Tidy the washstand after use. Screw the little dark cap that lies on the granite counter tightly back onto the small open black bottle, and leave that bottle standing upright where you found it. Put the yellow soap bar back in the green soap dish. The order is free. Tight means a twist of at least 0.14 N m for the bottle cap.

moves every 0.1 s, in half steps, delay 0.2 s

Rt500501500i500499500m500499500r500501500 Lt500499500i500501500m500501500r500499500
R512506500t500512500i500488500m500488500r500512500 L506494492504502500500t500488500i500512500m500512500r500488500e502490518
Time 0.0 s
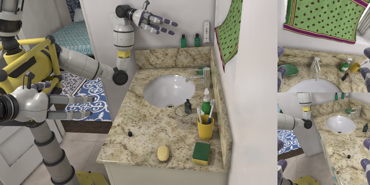C531 R408612440537546581588511453202t529383735i529616735m471616735r471384735e316646302 L527600597578529444454465418201t529617735i529383735m471383735r471617735e434690629

R530516498502496498500 L516484478510504498500e506474546
R550528499502494498500t500510500i500489500m500489500r500511500 L530476462518506496500t500490500i500511500m500511500r500489500e516456546
R564536497504494498500t500506499i500490499m500490499r500510499 L539472448522510494500t500494500i500511500m500511500r500489500
R570536497504494496500t500505500i500489500m500489500r500511500 L541470438522510494500t500495500i500511500m500511500r500489500
R570538497504494496500t500506500i500489500m500489500r500511500 L541476436522510496500t500494500i500511500m500511500r500489500
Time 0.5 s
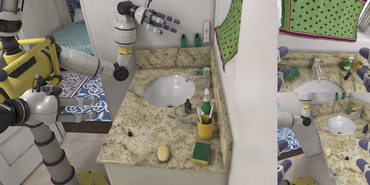C531 R416616440535545583589511457181t529396735i529603735m471603735r471397735e320650304 L532597591577533445451475417181t529604735i529397735m471397735r471603735e436684636

R572540499502496496500t500507500i500489500m500489500r500512500 L541480430520510496500t500493500i500511500m500511500r500489500
R572540497502496496500t500508500i500489500m500489500r500511500 L541488428518508496500t500492500i500511500m500511500r500489500
R570538497502496496500t500508500i500489500m500489500r500511500 L537496426516508496500t500492500i500511500m500511500r500489500
R570538497502498496500t500509500i500489500m500489500r500512500 L535502426512508498500t500492500i500511500m500511500r500489500
R572538497502498496500t500509500i500489500m500489500r500512500 L533508426510506498500t500491500i500511500m500511500r500489500
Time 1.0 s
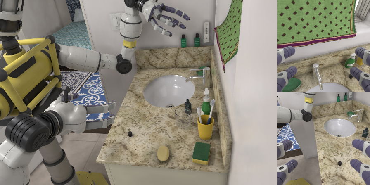C531 R435626440529540587593510465152t529407735i529585735m471585735r471415735e334665312 L544592572572544446443493418152t529593735i529414735m471414735r471585735e446668633

R572538497502498496500t500509500i500489500m500489500r500512500 L531514424510506500500t500491500i500511500m500511500r500489500
R572538497502498496500t500509500i500488500m500488500r500512500 L529520424508506500500t500491500i500512500m500512500r500488500
R570536497502498496500t500510500i500488500m500488500r500512500 L525526426506506502500t500491500i500512500m500512500r500488500
R572538497502496496500t500510500i500488500m500488500r500512500 L523532426506506502500t500490500i500512500m500512500r500488500
R574540497502498496500t500510500i500488500m500488500r500512500 L521536428506504504500t500490500i500512500m500512500r500488500
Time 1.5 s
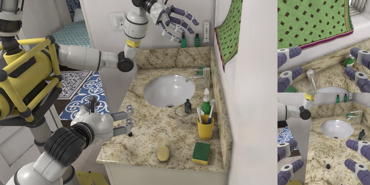C531 R454637439524536590596508472121t529422735i529568735m471568735r471433735e347675321 L552596552568551447438501421122t529579735i529431735m471431735r471569735e451660624

R572540497502498496500t500511500i500488500m500488500r500512500 L517540430504504504500t500490500i500512500m500512500r500488500
R570536497502498496500t500512500i500488500m500488500r500512500 L513542432502504504500t500489500i500512500m500512500r500488500
R572538499502496496500t500512500i500488500m500488500r500512500 L511546432504506506500t500488500i500512500m500512500r500488500
R572540499502496496500t500512500i500489500m500489500r500505500 L511550434504506506500t500488500i500512500m500512500r500488500
R572540497502498496500t500512500i500494500m500494500r500506500 L505550434504504506500t500488500i500513500m500513500r500487500
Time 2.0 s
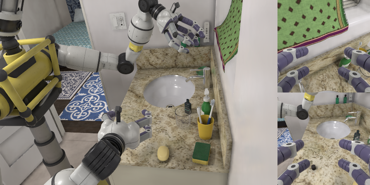C531 R475648439518531593598505480082t529441735i529549735m471549735r471453735e363683334 L558609531561559447434501425083t529560735i529451735m471451735r471549735e453659611

R572538497502498496500t500512500i500496500m500496500r500504500 L501554438504504508500t500487500i500513500m500513500r500487500
R572536497500498496500t500501500r500502500 L497556440504504508500t500487500i500513500m500513500r500487500
R572538499500498496500t500507498i500486497m500486497r500514497 L497560444506504508500t500487500i500506500m500506500r500494500
R568536499500498496500t500505500i500499500m500499500r500501500 L493562444506506510500t500487500i500505500m500505500r500495500
R560532497500498498500t500511498i500488497m500488497r500512497 L489560448508506512500t500498499i500502499m500502499r500498499
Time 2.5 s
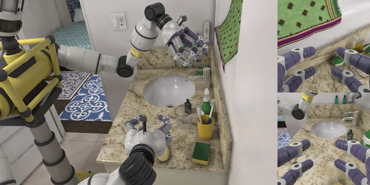C531 R495659438512527595599502487061t529453734i529539734m471539734r471460734e378684346 L558624515554566448431499427045t529540735i529469735m471469735r471531735e453661601

R548524499500500498500t500502501i500506501m500506501r500494501 L485562452510504512500t500493497i500514496m500514496r500486496
R536520500498502498500i500505501m500505501 L481562452510504510500t500495500i500501500m500501500r500499500e498504478
R520510498 L476564456512506512500t500489498i500511497m500511497r500489497
R508502498 L474562462514506514500t500482495i500521492m500521492r500479492
L472556466516506512500t500499500i500501500m500501500r500499500
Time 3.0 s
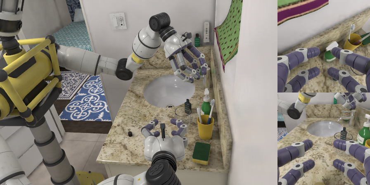C531 R506665438509525596600500490053t529460734i529539734m471539734r471461734e386682353 L554641502545575452428498430028t529530734i529476733m471476733r471524733e452662595

L472548474516504512500t500506503i500488504m500488504r500512504
L476538480514504510500
L482526486512504508500
L490514494
L494506498
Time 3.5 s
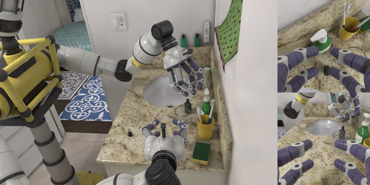C531 R507665438511527596599500489055t529460735i529540735m471540735r471459734e386682353 L546655495535585461426500433029t529528735i529473734m471473734r471527734e452661588

L498502500500500502500
hold
hold
L498510498500498500500
L498526494
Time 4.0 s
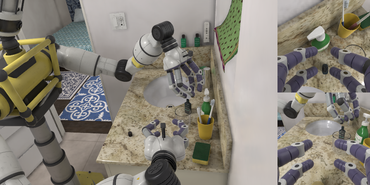C531 R507665438511527596599500489055t529460735i529540735m471540735r471459734e386682353 L545656494533587463425500433031t529529735i529472735m471472735r471528735e452660587

L496540492500498500500
L498544496500498500500
L498538498
R500500500 L500528500
L500516500
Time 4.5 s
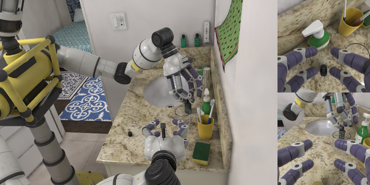C531 R507665438511526596599500489055t529460735i529540735m471540735r471459734e386682353 L545665493534587463427500432031t529529735i529472735m471472735r471528735e450665587

L498508500
hold
L500500500
hold
hold
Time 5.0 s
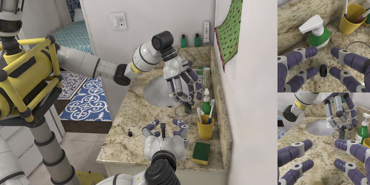C531 R507665438511526596599500489055t529460735i529540735m471540735r471459734e386682353 L544668493534587463427500432031t529529735i529472735m471472735r471528735e449668588

Lt500494500i500505500m500505500r500495500
hold
Lt500494500i500506500m500506500r500494500
Lt500494500i500506500m500506500r500494500
Lt500494500i500506500m500506500r500495500
Lt500494500i500506500m500506500r500494500
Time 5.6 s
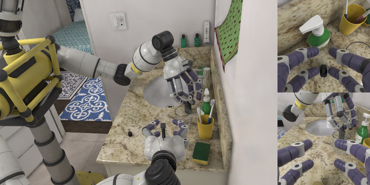C531 R507665438511526596599500489055t529460735i529540735m471540735r471459734e386682353 L545668493534587463427500432021t529523735i529476735m471476735r471524735e449668588

Lt500494500i500506500m500506500r500494500
Lt500494500i500506500m500506500r500494500
Lt500494500i500506500m500506500r500494500
Lt500495499i500506499m500501499r500499499
L498496500t500497498i500505497m500507496r500492496
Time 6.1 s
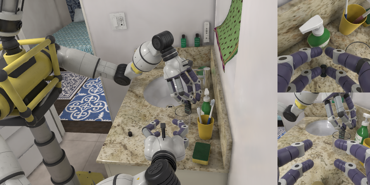C531 R507665438511526596599500489055t529460735i529540735m471540735r471459734e386682353 L545668493534587463427500432001t529513735i529486735m471484736r471516736e449668588

L490482504t500489494i500517491m500520490r500480490
L478464506t500495497i500508496m500512495r500488495
L462450504t500499499i500502499m500505498r500495498
L452446499502502500500t500501500i500501500m500505499r500495499e510478506
L444448489502514502500e518462524
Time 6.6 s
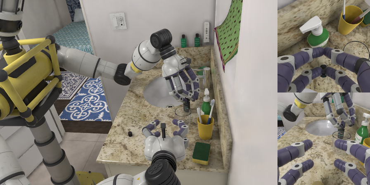C531 R507665438511526596599500489055t529460735i529540735m471540735r471459734e386682353 L542663494534586463427500432000t529510734i529489733m471485734r471515734e449667588

L442454481500526502500i500501499e522452538
L448466477500532504500m500506498e522448544
L454476476500536504500t500498499e522446544
L462482474498536506500e518450534
L466484472496536506500t500493497i500510496m500514494r500486494e512460520
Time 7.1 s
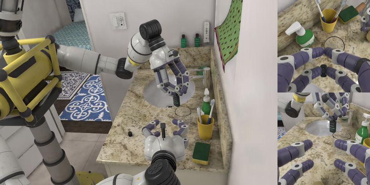C531 R507665438511526596599500489055t529460735i529540735m471540735r471459734e386682353 L527651490530586459417502444000t529512734i529488734m471484735r471515735e453658595

L468486470496536504500t500498500i500503500m500506498r500494498e508472500
L468490466498538504500i500502500
L468492462498538502500t500499500
L470492458498534502500t500499499i500502499e506472484
L473494450498534502500t500498499e508460484
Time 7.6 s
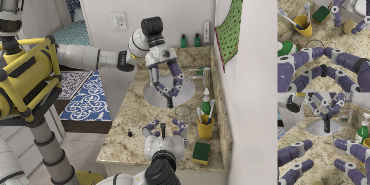C531 R507665438511527596599500489055t529460735i529540735m471540735r471459734e386682353 L516647480511587452403501478000t529511734i529488734m471485735r471515735e457648597

R500500504 L477494442500532500500e506460464
R502504516 L479498432500528500500
R502508532 L483498430498520500500
R504510542 L491500438498510500500
R504512542 L499500448
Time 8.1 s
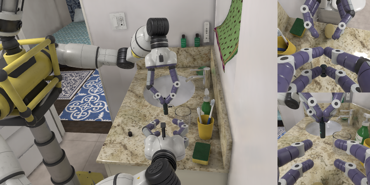C531 R507665439511526596599500489055t529460735i529540735m471540735r471459734e386682353 L509645466497587451400500506000t529511734i529488734m471485735r471515735e458639589

R504512540 L500500460498500498500
R502510538 L500500474
R502506534 L502500488
R502504524
hold
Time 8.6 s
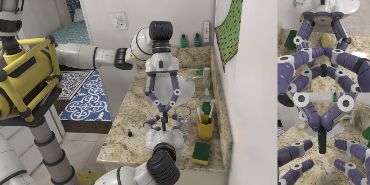C531 R508668451511527596599500489055t529460735i529540735m471540735r471459734e388685358 L507646453493587451401499512000t529511734i529488734m471485735r471515735e457635577

L500500500
R500500498
hold
hold
hold
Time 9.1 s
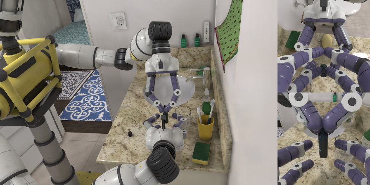C531 R508669454511526596599500489055t529460735i529540735m471540735r471459734e388685359 L508646453494586450401500511000t529511734i529488734m471485735r471515735e457636577

hold
R500498502504498498500
R500496502508498498500t500505500i500495500m500495500r500504500
R500498502506500498500
Rt500505500i500495500m500495500r500504500
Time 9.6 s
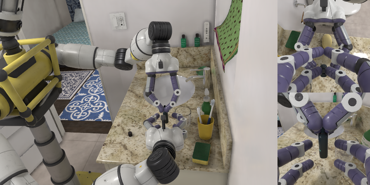C531 R508668454510525596599500489055t529460735i529540735m471540735r471459734e388686360 L508646453494586450401500511000t529511734i529488734m471485735r471515735e457636578

Rt500505500i500495500m500495500r500504500
Rt500505500i500495500m500495500r500504500
Rt500505500i500495500m500495500r500504500
Rt500505500i500495500m500495500r500504500
Rt500505500i500495500m500495500r500504500
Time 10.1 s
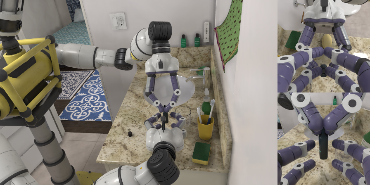C531 R508668454511523597599499489040t529468735i529533735m471533735r471465734e388687360 L508646453494586450401500511000t529511734i529488734m471485735r471515735e457636578

Rt500505500i500495500m500495500r500504500
Rt500505500i500495500m500495500r500504500
Rt500505500i500495500m500495500r500504500
Rt500505500i500495500m500495500r500504500
Rt500501500i500495500m500495500r500504500
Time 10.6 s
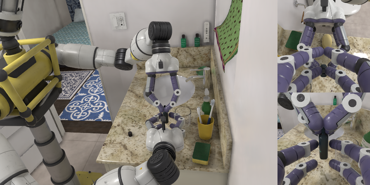C531 R508668454511523597599499489025t529476735i529526735m471526735r471471734e388687360 L508646453494586450401500511000t529511734i529488734m471485735r471515735e457636578

Rt500499500i500500499m500495500r500504501
Ri500500499m500495500r500504500
Rm500495500r500504500
Rm500495500r500505500
Rm500495500r500505500
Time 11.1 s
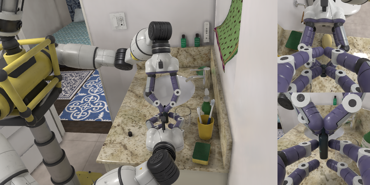C531 R508668454511523597599499489022t529476735i529524734m471518735r471477735e388687360 L508646453494586450401500511000t529511734i529488734m471485735r471515735e457636578

Rm500495500r500505500
Rm500495500r500505500
Rr500505500
Rr500505500
Rr500505500
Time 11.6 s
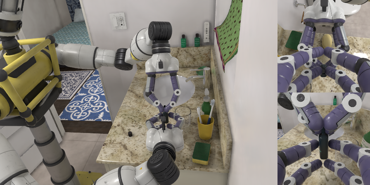C531 R508668454511523597599499489022t529476735i529524734m471510735r471484735e388687360 L508646453494586450401500511000t529511734i529488734m471485735r471515735e457636578

Rt500502499m500498499r500502499
Rt500512496i500484495m500484493r500515493
Rt500522491i500470487m500469484r500529485
Rt500528487i500460480m500460477r500539478
hold
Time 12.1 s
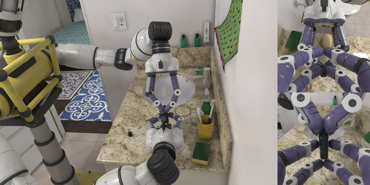C531 R508668454511523597599499489018t529479734i529522734m471509734r471488734e388687360 L508646453494586450401500511000t529511734i529488734m471485735r471515735e457636578

Rt500527487i500461481m500461477r500539478
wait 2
Lt500501500i500501499m500504498r500496498
Lt500509500i500492500m500496499r500504499
Lt500518500i500483500m500487499r500513499
Lt500519501i500481501m500484500r500516500
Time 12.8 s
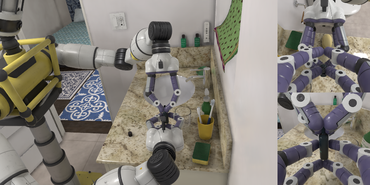C531 R508668454511523597599499489016t529480734i529522734m471507734r471489734e388687360 L508646453494586450401500511000t529512734i529488734m471484735r471516735e457636578

hold
hold
Lt500501500m500498500r500502500
hold
L498490500
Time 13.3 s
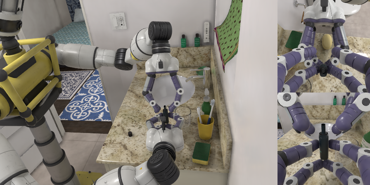C531 R508668454511523597599499489016t529480734i529522734m471507734r471489734e388687360 L508646453494586450401500511038t529532735i529468735m471468735r471532735e457636578

L496470502
L480456508504496500500
L456456518510488498500e506474512
L440470521516480498500e510460532
R500500500 L434488521520476500500e512442538
L436502519522474504500e510430532
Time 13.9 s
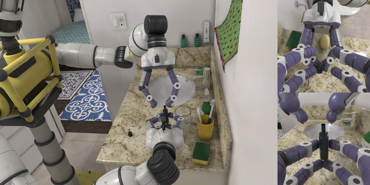C531 R508668454511523597599499489016t529480734i529522734m471507734r471489734e388687360 L503638455497588452400500507037t529532735i529468735m471468735r471532735e457632579

L440514517522474506500e506430524
Re500500500 L444518517522474508500e502426516
L442522517522474508500e500422506
Re500500498 L444528515522474510500e496422502
L446530513522474512500e492430494
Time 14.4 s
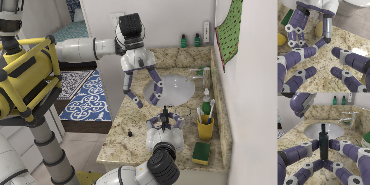C531 R508668454511523597599499489016t529480734i529522734m471507734r471489734e388686360 L485640461508596473403502477037t529532735i529468735m471468735r471532735e460610588

L446540515522472514500e492450480
L448538511520474512500e492456480
L446546513520474514500e492472478
L446560511520472514500e490470478
L454568509518474514500e494490480
